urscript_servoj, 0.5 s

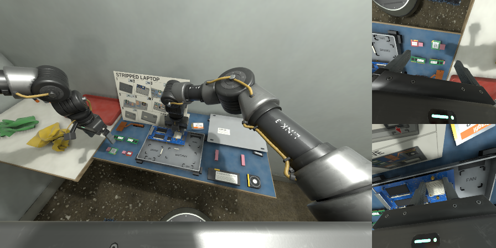R joints 90 -14 -118 59 -65 11 -2, 561 44 48, 5 -1 -100, -21 -98 0, 42. L joints 116 51 -133 115 -63 6 131, 458 388 143, 0 0 -100, 31 95 0, 110. Torso joints 771. Base. Head 0 50. Camera 127 0 640, 64 0 -77, 0 -100 0
servoj([1.5653, -0.2494, -2.0622, 1.0231, -1.1413, 0.1917, -0.0317]) # right
rq_move(157) # right
servoj([2.0295, 0.8957, -2.3216, 2.0021, -1.1068, 0.1037, 2.2799]) # left
rq_move(0) # left
set_torso([0.771])
set_base([0.000, 0.000, 0.0000])
set_head([0.0016, 0.8772])

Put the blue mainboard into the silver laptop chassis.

servoj([1.5569, -0.2478, -2.0656, 1.0187, -1.1347, 0.1876, -0.0357]) # right
rq_move(184) # right
set_base([0.000, 0.000, -0.0002])
set_head([0.0021, 0.8761])
